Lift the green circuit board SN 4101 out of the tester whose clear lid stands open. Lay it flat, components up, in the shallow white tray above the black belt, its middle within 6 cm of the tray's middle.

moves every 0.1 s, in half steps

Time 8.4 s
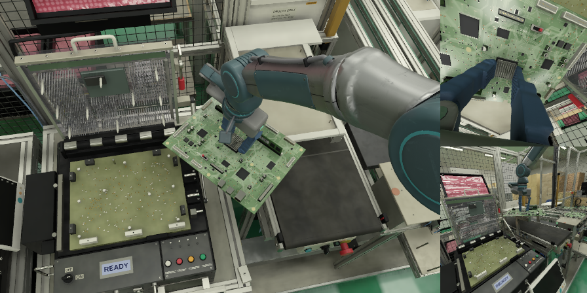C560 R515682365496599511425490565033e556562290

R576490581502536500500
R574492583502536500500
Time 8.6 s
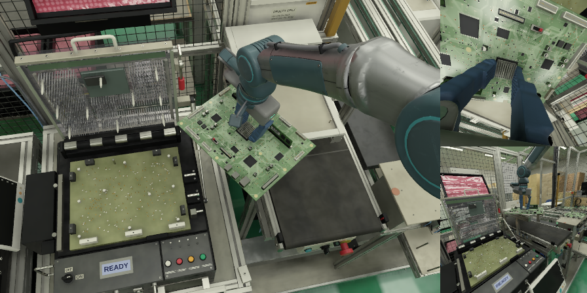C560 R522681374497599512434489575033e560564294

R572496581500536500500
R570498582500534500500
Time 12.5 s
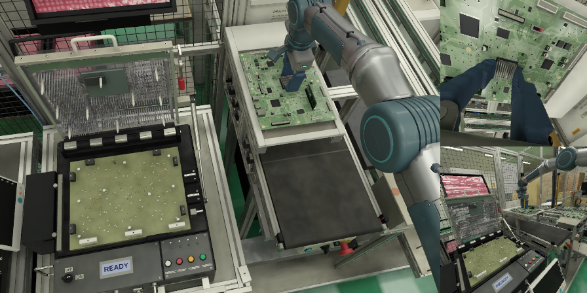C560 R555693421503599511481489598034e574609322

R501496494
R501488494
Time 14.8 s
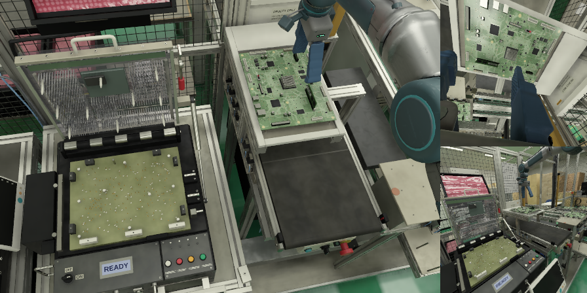C560 R556664416503599511481489598090e575589316

hold
hold
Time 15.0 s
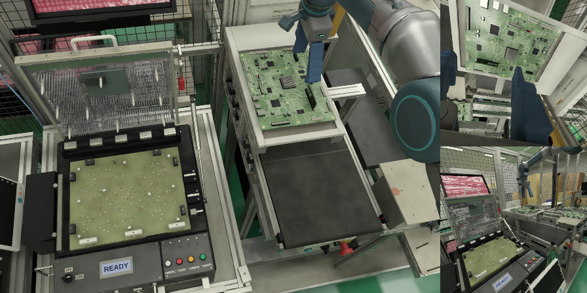C560 R556664416503599511481489598090e576589316

hold
hold
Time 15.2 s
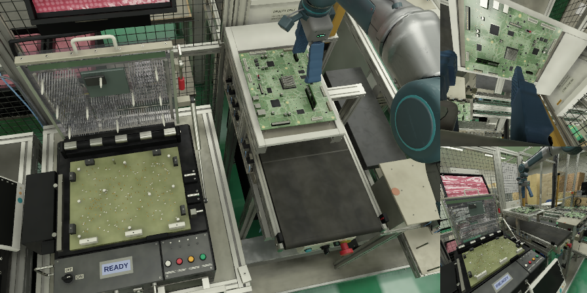C560 R556664416503599511481489598090e576589316

hold
hold
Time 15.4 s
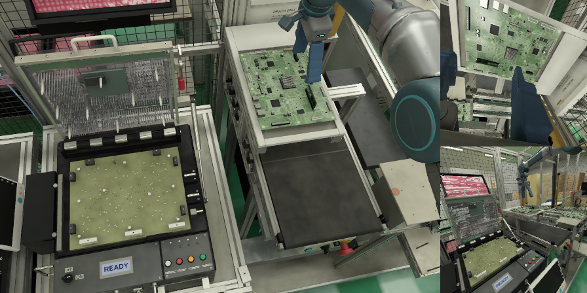C560 R556664416503599511481489598090e576589316

done
